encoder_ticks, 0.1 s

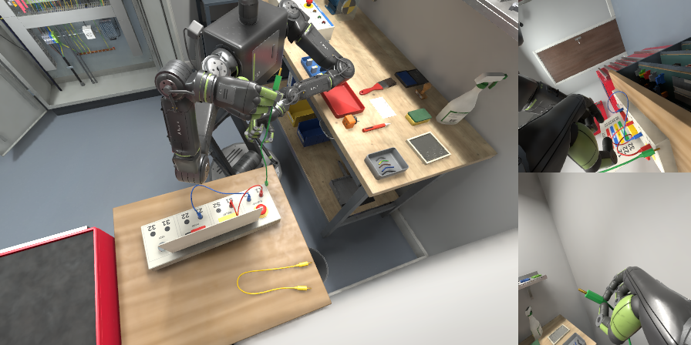R joints 51 56 32 123 88 -95 68, 349 -322 494, 47 78 -42, 87 -31 39, 0, tips 18 37 106, 19 55 108, 7 45 63, -10 42 56, -22 42 51. L joints 63 10 -95 122 25 -26 -41, 248 -232 127, 53 -79 -31, 83 55 2, 15, tips 18 -25 106, 17 -68 108, 6 -43 74, -10 -40 66, -22 -40 59. Torso joints 469. Base. Camera 556 -703 894, -27 42 -87, 81 59 4
2632,2683,2414,3446,3054,969,2817,0,18,37,106,19,55,108,7,45,63,-10,42,56,-22,42,51,2767,2167,972,3435,2330,1748,1586,15,18,-25,106,17,-68,108,6,-43,74,-10,-40,66,-22,-40,59,469,0,0,2048

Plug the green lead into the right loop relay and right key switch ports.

2632,2683,2414,3446,3054,969,2817,0,18,42,104,19,51,106,7,44,63,-10,41,57,-22,42,50,2775,2160,970,3417,2337,1761,1585,20,17,-22,106,16,-71,108,6,-43,74,-10,-40,65,-22,-40,59,469,0,0,2048
